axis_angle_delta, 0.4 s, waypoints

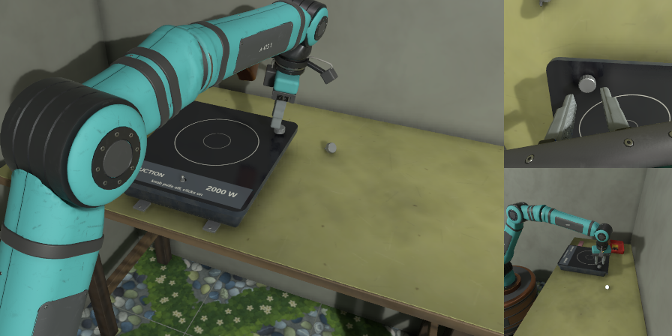R 864 240 102, -8 15 -99, -77 -63 -3, 35. Base. Camera 175 -365 639, 57 56 -59, 71 -70 1

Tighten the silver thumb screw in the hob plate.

position: 0.4 -0.6 0.4; rotation: -0.12 -0.16 0.98 49.2
base: 0.0 0.0 0.0
